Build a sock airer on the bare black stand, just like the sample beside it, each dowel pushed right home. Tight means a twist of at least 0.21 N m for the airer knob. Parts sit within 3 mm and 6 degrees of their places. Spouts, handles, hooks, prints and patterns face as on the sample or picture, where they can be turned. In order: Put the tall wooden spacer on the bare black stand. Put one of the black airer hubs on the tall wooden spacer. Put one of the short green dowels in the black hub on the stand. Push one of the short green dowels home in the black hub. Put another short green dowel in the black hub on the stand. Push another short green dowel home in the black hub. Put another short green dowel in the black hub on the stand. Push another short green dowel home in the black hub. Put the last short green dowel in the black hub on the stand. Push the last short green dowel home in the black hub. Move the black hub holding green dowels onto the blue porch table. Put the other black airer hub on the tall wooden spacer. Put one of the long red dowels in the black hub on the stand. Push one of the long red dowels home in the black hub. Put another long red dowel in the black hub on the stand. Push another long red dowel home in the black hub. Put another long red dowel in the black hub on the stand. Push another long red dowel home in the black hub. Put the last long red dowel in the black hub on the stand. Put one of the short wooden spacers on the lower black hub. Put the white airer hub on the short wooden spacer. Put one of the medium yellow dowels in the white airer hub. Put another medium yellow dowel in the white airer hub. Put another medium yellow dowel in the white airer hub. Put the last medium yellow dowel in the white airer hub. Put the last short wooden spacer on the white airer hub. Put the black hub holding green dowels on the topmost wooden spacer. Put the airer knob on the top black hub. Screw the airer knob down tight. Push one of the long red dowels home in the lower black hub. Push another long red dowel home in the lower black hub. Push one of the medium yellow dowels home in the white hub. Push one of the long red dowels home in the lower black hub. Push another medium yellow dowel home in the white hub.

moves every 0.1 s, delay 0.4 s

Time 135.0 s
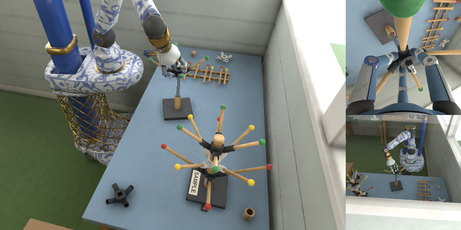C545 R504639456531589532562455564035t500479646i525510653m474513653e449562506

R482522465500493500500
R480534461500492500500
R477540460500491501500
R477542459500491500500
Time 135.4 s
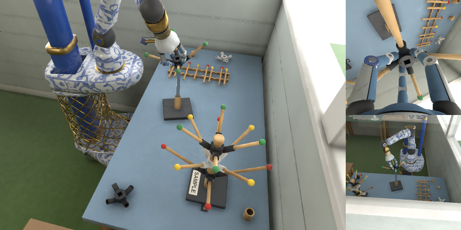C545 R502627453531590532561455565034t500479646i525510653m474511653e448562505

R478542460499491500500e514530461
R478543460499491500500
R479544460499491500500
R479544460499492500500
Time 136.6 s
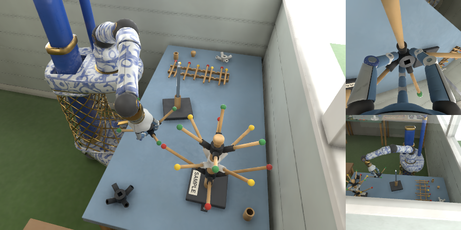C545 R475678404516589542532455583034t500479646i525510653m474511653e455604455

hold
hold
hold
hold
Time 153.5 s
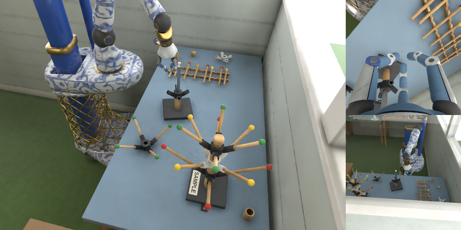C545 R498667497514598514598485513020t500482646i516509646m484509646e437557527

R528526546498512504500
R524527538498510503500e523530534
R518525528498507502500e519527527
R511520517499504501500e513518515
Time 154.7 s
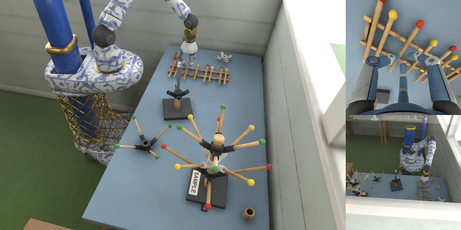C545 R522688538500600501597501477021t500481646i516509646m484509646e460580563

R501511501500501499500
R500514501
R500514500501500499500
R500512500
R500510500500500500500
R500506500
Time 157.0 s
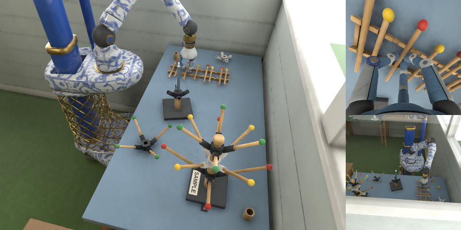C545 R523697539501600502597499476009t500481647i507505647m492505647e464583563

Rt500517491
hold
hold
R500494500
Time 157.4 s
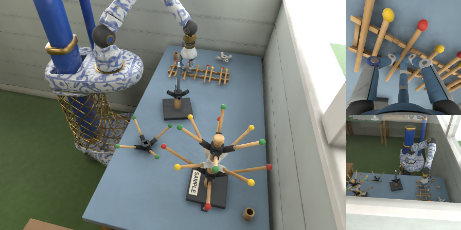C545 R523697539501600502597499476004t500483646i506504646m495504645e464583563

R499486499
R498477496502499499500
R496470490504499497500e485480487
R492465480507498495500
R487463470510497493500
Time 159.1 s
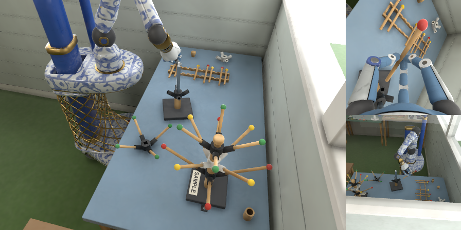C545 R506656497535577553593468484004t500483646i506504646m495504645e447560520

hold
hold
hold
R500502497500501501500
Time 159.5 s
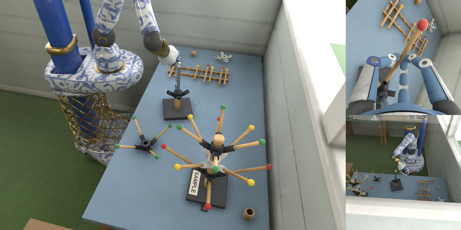C545 R505656492538573557592465483004t500483646i506504646m495504645e452562516

R501503494
R501503494500501501500
R500503495
R500503496500501499500
R500503496500503497500
R499502497500505494500
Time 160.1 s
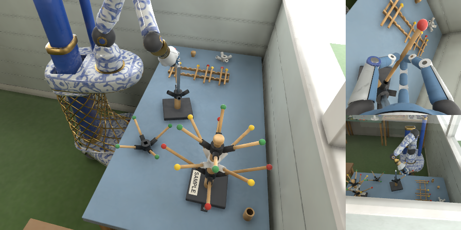C545 R505657490538574556592466483004t500483646i506504646m495504645e454563515

R498501498500506492500
R498501498500508489500
R498501498501509488500
R498501498501508489500
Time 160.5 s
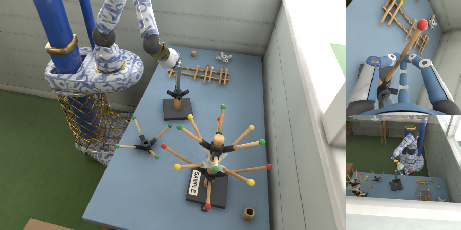C545 R505658488540573555592465480004t500483646i506504646m495504645e455564514

R499501498501507490500
R499501498500505493500
R499501499500503496500
hold
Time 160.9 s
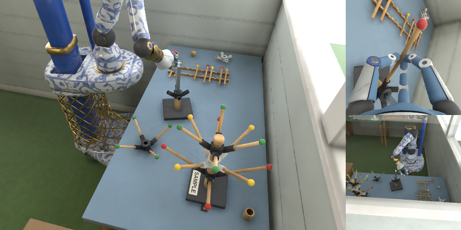C545 R505658488556565551583452470004t500483646i506503646m495504645e451562512

R500500498
hold
hold
R500501498
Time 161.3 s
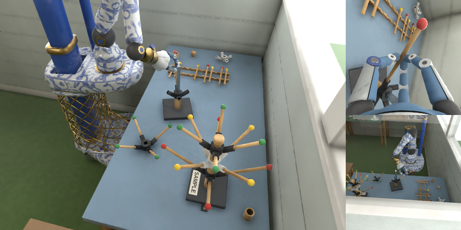C545 R505658488566558547575444464004t500483646i506503646m495504645e449561511

R501501497
R501501497i480489485
hold
hold
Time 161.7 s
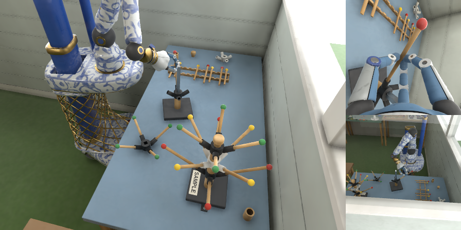C545 R505658488567558547574444464004t500483646i506503646m496504645e449561511

R500501498499499499500t500509496i489494493m510494494
Rt500499500i499500500m500499500
R500500499i501500500m499500500
R500499499500501501500t500499500i500500499m498500500
R499498500t500499499i501501499m498501499
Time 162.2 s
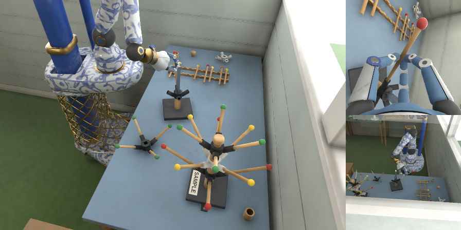C545 R505658488567558547574444464004t500483646i506503646m496504645e450562511

R497497499t500498499i502501499m498501499
R493493497t500497500m498501500
R490488497500499501500t500498500i505503500m494503501
R491484507500497503500t500500501i506504500m493504501
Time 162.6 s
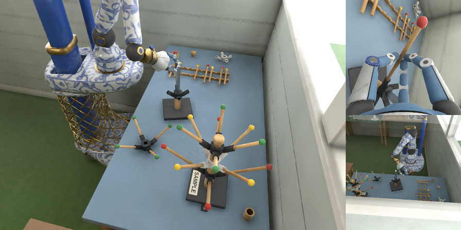C545 R505658487567558546574444464008t500481647i508504647m494505646e449562511

R495482519499495505500t500502501i505503501m494503501
R496480529499494507500t500503501m496502501
R496478532499494508500t500503500
R497480528500494507500i501501500
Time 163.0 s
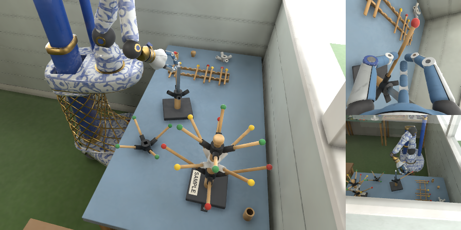C545 R502654486566559547575444464016t500478646i512506646m490507645e445560511

R498483523500495505500m499500500
R499489516500496503500
R499493510500497502500
R500497505
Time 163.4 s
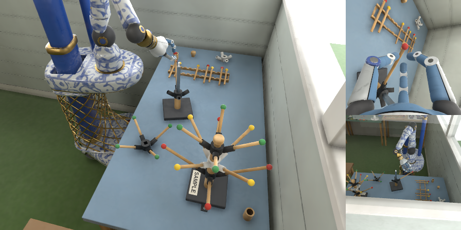C545 R499646499555566551583452472020t500481647i515509647m485509646e425555515

hold
hold
hold
hold
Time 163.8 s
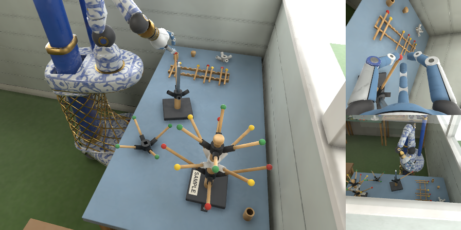C545 R499642505550568553587456476021t500482647i516509647m484509646e415554514

R504501502
R510503505499500500500
R517506509497501500500
R521508512497501500500
R517509509
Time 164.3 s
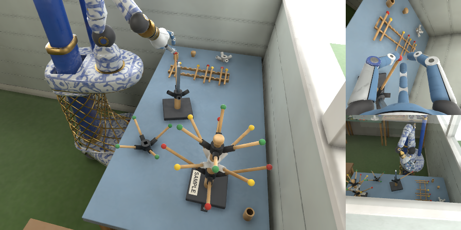C545 R499642505550568554587456476021t500482647i516509647m484509646e415554514

R511509502
R505506496
R501502492501499499500
R498499489502498500500
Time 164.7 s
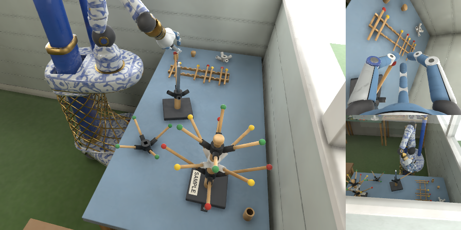C545 R506645509549570551587456477021t500482647i516509647m484509646e420554515

R497499486503497501500
R498503483502498500500
R500509481e527506502
R502510483e525507502
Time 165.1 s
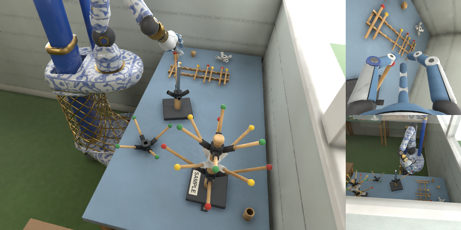C545 R508646508549569553587455478021t500482647i516509647m484509646e427555517

R502508487
R500505490
R500503492
hold
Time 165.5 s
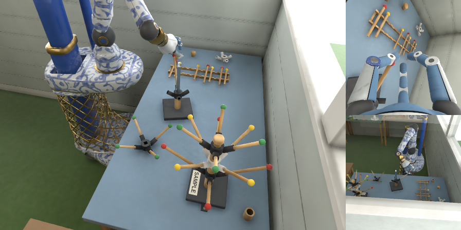C545 R507648503548568556587457478021t500482647i516509647m484509646e435556517

Rt500500499
R500502493
R500500496
R498496500
R494489499
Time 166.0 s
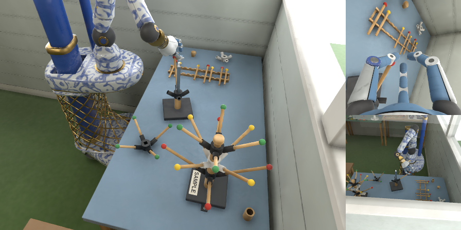C545 R508649502548568556587457478021t500482647i516509647m484509646e438557517

R491482497
R491480496499499501500
R495482497498500502500t500500501
R505492506496501505500
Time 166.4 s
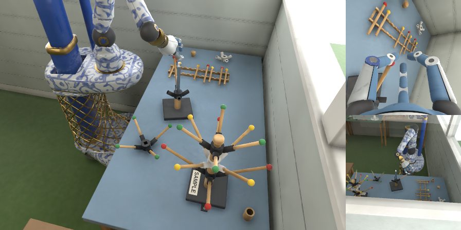C545 R507648502548568555587457478021t500481646i516509647m484509646e436557517

R516503515494502507500
R526513522491503508500
R531522524489504509500
R535529526487505510500
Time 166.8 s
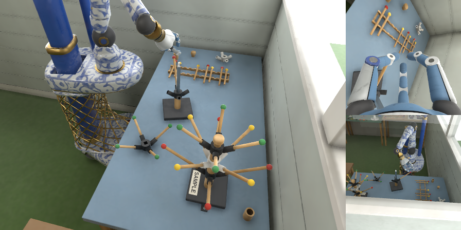C545 R504641500547569554588457479021t500482646i516509647m484509646e425555516

R538535527486505511500
R539537528486504510500
R538538527487504509500
R537539526487505509500e549527543
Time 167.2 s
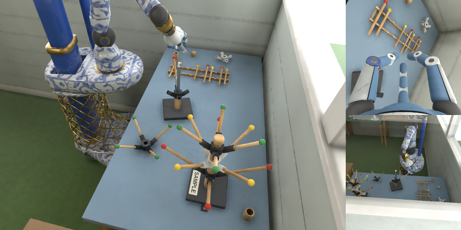C545 R514646509540581543592466480021t500481647i516509647m484509646e428555518

R536540525486505509500
R533539523487504508500
R529538520489503506500
R523533514492503504500
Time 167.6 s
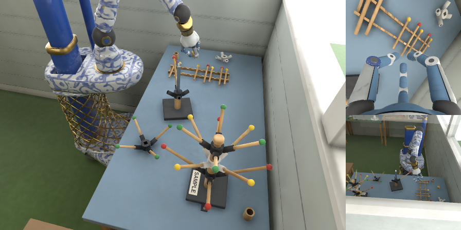C545 R530661520528593524595477480021t500481647i516509647m484509646e448561531

R516528510494502503500
R510521505496501502500
R505514502
R502507500
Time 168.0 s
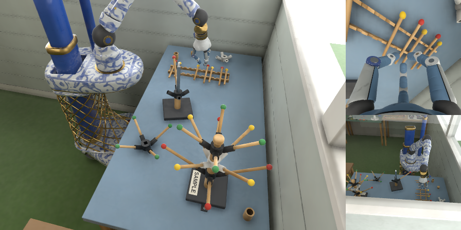C545 R544678529516599505596486477021t500481647i516509647m484509646e466576548

hold
hold
hold
hold
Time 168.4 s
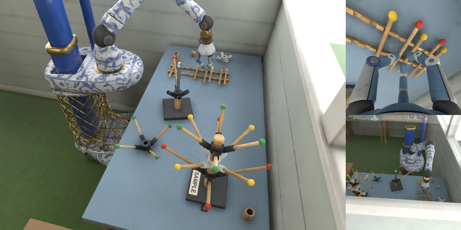C545 R549688532512599498596488476021t500481647i516509647m484509646e473585553

R501505500
R502511499
R502514499500501500500
R501514500
R501512500500500499500
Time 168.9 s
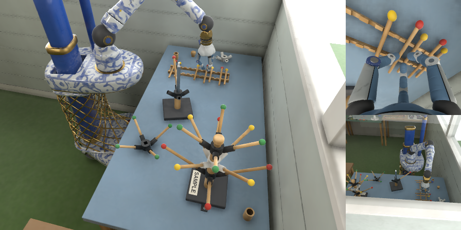C545 R549688532513599499596487476021t500481647i516509647m484509646e473585553

R502510499
hold
R500502500
hold
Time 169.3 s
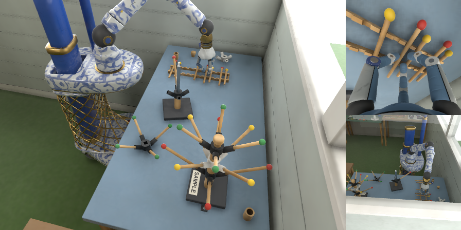C545 R549694532513599498596487475021t500481647i516509647m484509646e476588553

hold
Rt500503500i498499500m502499500
Rt500506500i496497500m504498500
hold
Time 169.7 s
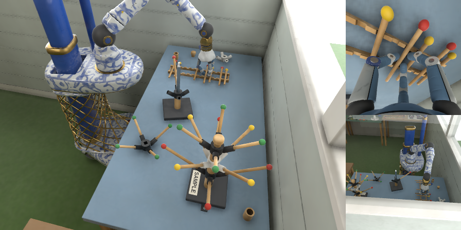C545 R550697532513599498596487476021t500481647i516509647m484509646e477590553

Rt500500499i496497500m504497500
Rt500499499i500500499m504497500
Rm505497500
Rt500501499i499499499m501499499
Rt500509496i491494496m507495495
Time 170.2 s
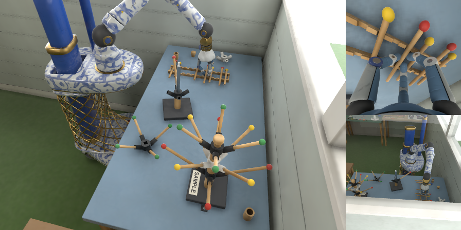C545 R550697532513599498596487476015t500485648i513508647m487508647e477589553

Rt500515493i483490491m514491490
Rt500519490i480488487m518488486
Ri486489490m514488489
hold
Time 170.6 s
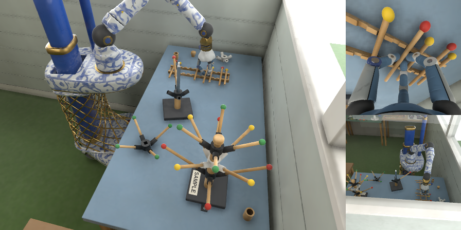C545 R550697532513599498596487476013t500483647i513508646m490506647e477590553

Ri488489491m513488490
Ri488488491m513487490
hold
R500499500
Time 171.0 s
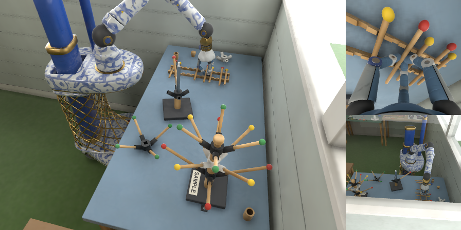C545 R550697532513599498596487476004t500485646i506505644m494506644e477590553

R500494500t500517491m512487490
R500488499
R499480497500501500500i489487490m511486490
R499472493502503499500e490487497
R498467483505507497500
R496465472508512496500i485490489m516490488
R494466461511516495500
